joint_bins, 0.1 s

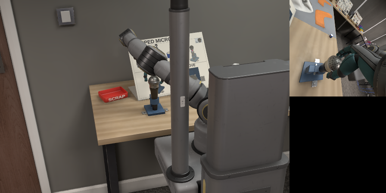R joints 120 -56 111 66 20 108 121, 459 115 159, 0 0 -100, -57 -82 1, 61, tips 12 2 105, 17 76 105, 4 76 105. Torso joints 481. Base. Camera -868 413 706, 89 -17 -42, -21 -98 -5

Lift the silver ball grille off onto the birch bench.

128 128 128 129 128 127 128 194 128 128 128 128 128 128 128 128 128 128 128 128 128
